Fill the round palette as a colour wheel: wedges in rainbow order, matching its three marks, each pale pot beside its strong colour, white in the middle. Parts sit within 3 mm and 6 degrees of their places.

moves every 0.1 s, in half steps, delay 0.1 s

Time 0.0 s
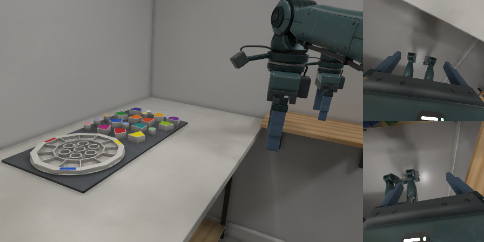C518 R615561462500600500529499596110e688509478 L551551376500600500529500596110e574508306

hold
R500496500 L500496500
R500484500e500484500 L500484500e500484500
R500466500e500466500 L500466500e500466500
R500452500e500454500 L500452500e500454500
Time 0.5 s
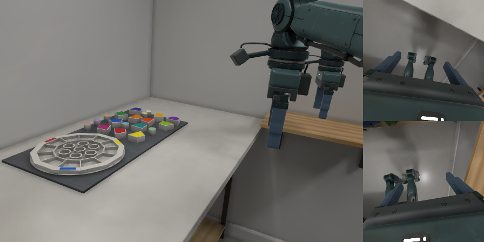C518 R615558462500600500529500596110e688508478 L551549376500600500529500596110e574507306

R500446500e500450497 L500444500e502452501
R500448500e500452497 L500446500e502452501
R500456500e500456500 L500456500e500456500
R500458500e500458500 L500460500e500458500
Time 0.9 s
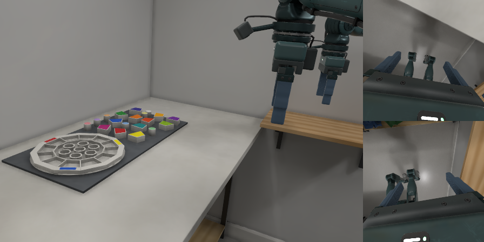C518 R615547462500600501530499596110e688498478 L551538376500600500529500596110e574497306

R500460500e500458500 L500462500e500458500
R500458500e500458500 L500458500e500458500
R500460500e500458500 L500460500e498458499
R500470500e499462504 L500470500e497462498
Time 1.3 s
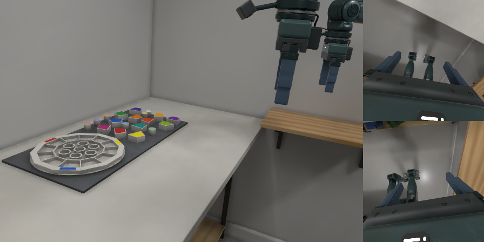C518 R615538462500600501529499596110e688489478 L551529376500600500529500596110e574488306

R500486500e500478503 L500486500e497476498
hold
hold
hold
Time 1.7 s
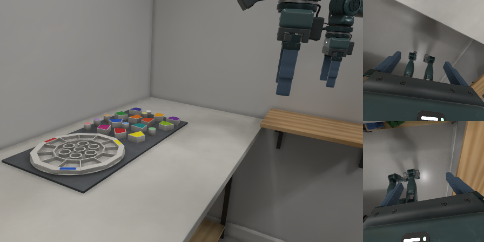C518 R615536462500600500529500596110e688484478 L551526376500600500529500596110e574483306

hold
hold
B501498504
B504494512
B508490522
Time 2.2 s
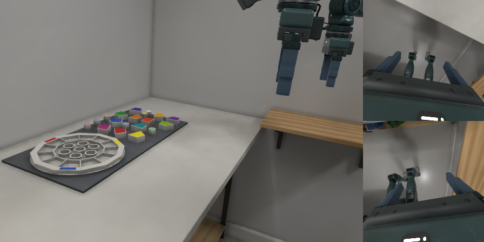C518 R615536462500600501529499596110e688484478 L551526376500600500529500596110e574483306

B512486531
B515482540
B518477548
B521474556
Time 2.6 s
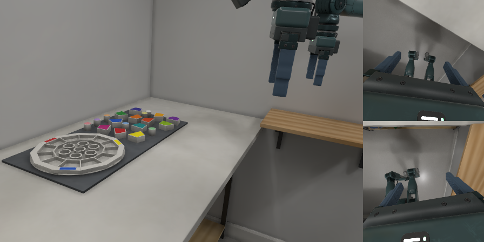C518 R603535463500600501521499598110e675484486 L547526373500600500521500598110e576483305

B524471563
B527469569
B529467574
B530466578
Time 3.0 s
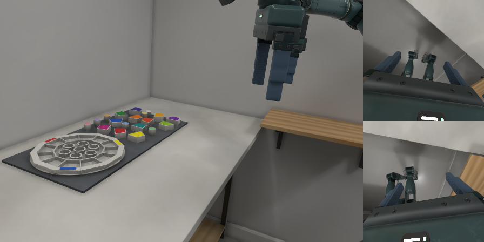C518 R579536464500600501503499600110e645484499 L539526365500600500503500600110e579483303

B531464581
B532463583
B532463583
B532463583
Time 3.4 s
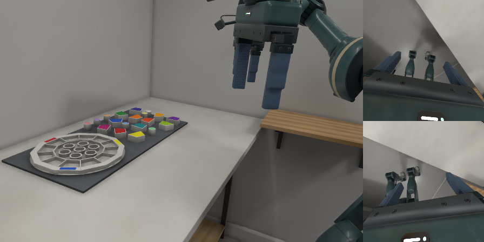C518 R547536458500600501480499598110e603484507 L532526352500600500480500598110e585483301

B532464582
B531465580
B529467575
B527469570
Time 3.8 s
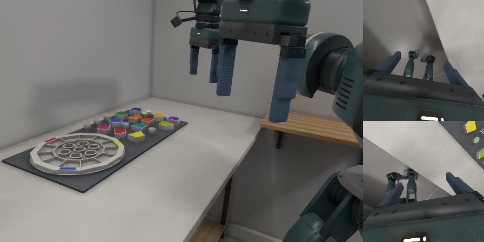C518 R516536443500600501457500590110e560484505 L527526337500600500457500590110e591483300

B524471564
B522474558
B519477550
B516481542
